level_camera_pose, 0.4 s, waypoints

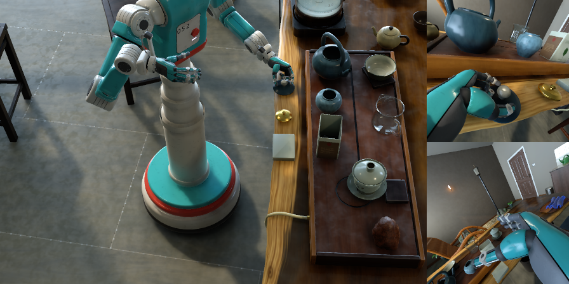R -102 1146 1178, 93 11 36, 37 -8 -93, 63, tips 10 -8 81, 14 69 82, 3 70 83, -8 70 80, -19 69 68. L 156 1483 1422, 2 42 -91, -100 0 -2, 23, tips 10 -8 82, 10 -53 83, 4 -29 49, -7 -27 44, -14 -26 40. Camera 1507, -3 78 63, 100 4 0
R475787545593511536537492407063t500500500i500500500m500500500r500500500l500500500 L539871605502542409400500498023t500500500i500500500m500500500r500500500l500500500

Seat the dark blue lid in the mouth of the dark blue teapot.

L539871605502542409400500498009t500490500i500510500
